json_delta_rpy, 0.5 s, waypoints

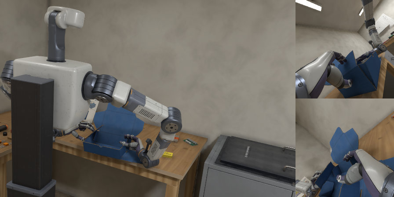R 449 -201 936, 2 100 4, 99 -2 13, 58, tips 18 16 126, 23 87 126, 9 90 126, -10 42 56, -22 42 51. L 434 11 934, 36 -82 -45, -10 44 -89, 62, tips 15 -8 124, 24 -85 126, 6 -85 125, -10 -40 66, -22 -39 60. Base. Camera -1101 -705 1630, 94 24 -26, 27 -96 10

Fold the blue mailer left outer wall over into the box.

{"right": {"position": {"x": -2.1, "y": -0.9, "z": -6.8}, "rotation": {"roll": -0.1, "pitch": 1.2, "yaw": -0.1}, "grip": 0.30, "thumb": {"thumb_x": -2.6, "thumb_y": 13.9, "thumb_z": -2.9}, "index": {"index_x": 0.0, "index_y": -16.7, "index_z": -2.0}, "middle": {"middle_x": -2.1, "middle_y": -17.3, "middle_z": -2.0}, "ring": {"ring_x": -0.4, "ring_y": 0.3, "ring_z": -0.4}, "little": {"little_x": 0.5, "little_y": -0.4, "little_z": 0.5}}, "left": {"position": {"x": 0.8, "y": -0.6, "z": -0.6}, "rotation": {"roll": 0.1, "pitch": 0.1, "yaw": 0.0}, "thumb": {"thumb_x": 0.2, "thumb_y": -0.3, "thumb_z": 0.0}, "index": {"index_x": 0.0, "index_y": 0.8, "index_z": 0.1}, "middle": {"middle_x": 0.0, "middle_y": -0.2, "middle_z": 0.0}, "ring": {"ring_x": -0.1, "ring_y": 0.0, "ring_z": 0.1}, "little": {"little_x": 0.2, "little_y": 0.0, "little_z": 0.1}}, "base": {"forward": -0.6, "left": 0.2, "turn_left": 0.0}}
